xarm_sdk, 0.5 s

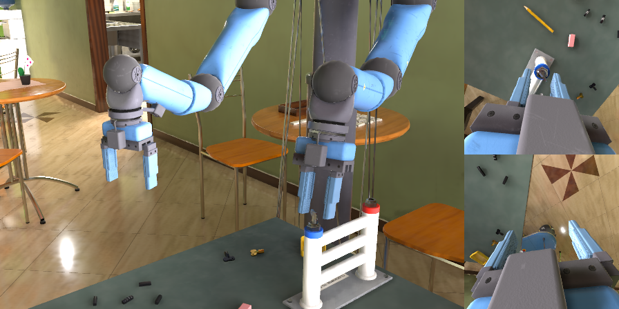R 665 -361 184, 0 0 -100, -24 -97 0, 94. L 763 39 195, 26 -8 -96, -34 -94 -2, 38. Camera 1621 114 580, -92 -24 -31, -25 97 -2
right.set_servo_cartesian([664.6, -361.4, 184.4, 179.9, 0.1, -14.0])
right.set_gripper_position(850)
left.set_servo_cartesian([763.2, 39.0, 195.5, -178.9, -15.8, -20.3])
left.set_gripper_position(341)

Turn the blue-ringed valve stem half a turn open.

right.set_servo_cartesian([664.6, -361.7, 184.3, 179.9, 0.1, -14.0])
left.set_servo_cartesian([764.1, 45.9, 193.6, -180.2, -19.5, -59.3])
